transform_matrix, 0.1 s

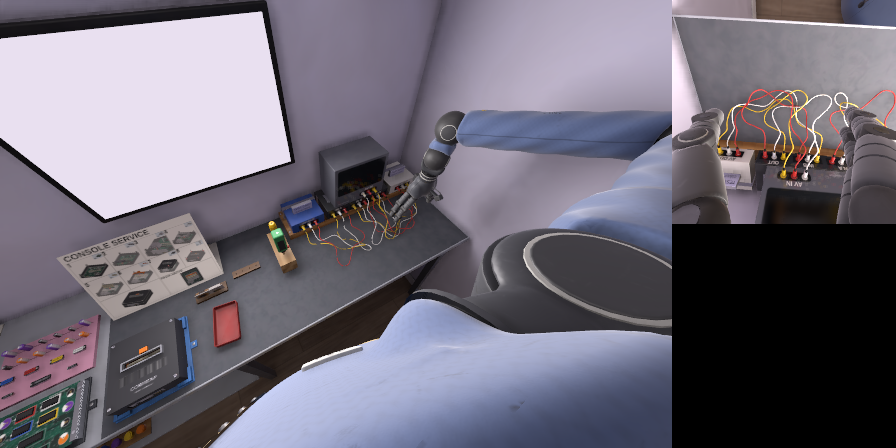R 521 -624 236, 10 -5 -99, 1 100 -5, 152, tips 0 -93 176, 15 90 178, -15 91 178. Base. Head -29 52. Camera 121 -47 927, 54 -29 -79, -48 -88 0
matrix: -0.995 0.010 0.096 0.521 0.006 0.999 -0.049 -0.624 -0.096 -0.048 -0.994 0.236; gripper: 0.152; thumb: 0.000 -0.093 0.176; index: 0.015 0.090 0.178; middle: -0.015 0.091 0.178
base: 0.000 0.000 0.000
head: -0.499 0.901

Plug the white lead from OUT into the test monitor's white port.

matrix: -0.996 0.010 0.093 0.479 0.008 1.000 -0.016 -0.646 -0.093 -0.016 -0.996 0.247; thumb: 0.000 -0.092 0.177; index: 0.015 0.090 0.179; middle: -0.015 0.090 0.178
head: -0.501 0.900
